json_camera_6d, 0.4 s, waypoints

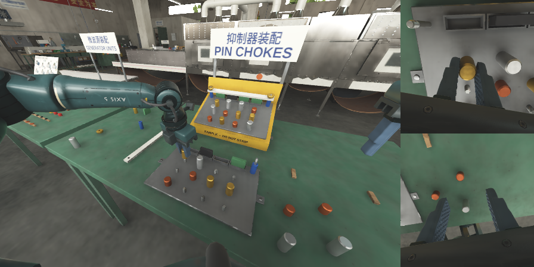R 360 35 251, 0 83 56, 92 22 -32, 50. L -55 63 467, 11 74 66, 76 37 -54, 21. Base. Head 6 34. Camera 1225, 0 -82 -57
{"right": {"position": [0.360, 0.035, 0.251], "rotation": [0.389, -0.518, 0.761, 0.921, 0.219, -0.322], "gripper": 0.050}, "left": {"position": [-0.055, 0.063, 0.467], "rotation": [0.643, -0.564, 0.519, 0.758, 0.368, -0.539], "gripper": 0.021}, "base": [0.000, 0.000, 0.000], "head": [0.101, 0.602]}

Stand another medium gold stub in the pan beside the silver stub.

{"right": {"position": [0.360, 0.035, 0.252], "rotation": [0.380, -0.520, 0.765, 0.925, 0.214, -0.314], "gripper": 0.050}, "left": {"position": [-0.055, 0.069, 0.471], "rotation": [0.646, -0.559, 0.519, 0.755, 0.370, -0.541], "gripper": 0.000}, "base": [0.000, 0.000, 0.000], "head": [0.117, 0.599]}
